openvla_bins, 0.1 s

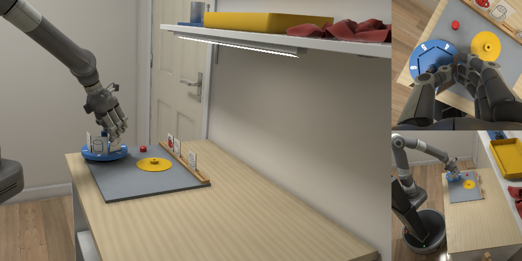R -304 4 1336, 26 81 52, 79 12 -60, 0, tips 0 -12 176, 30 9 178, 0 10 178, -30 10 178. Base. Camera 541, 5 -95 -29

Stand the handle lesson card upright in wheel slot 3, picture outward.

128 129 129 126 128 127 0 128 128 128 128 128 128 128 128 128 128 128 128 128 128 128
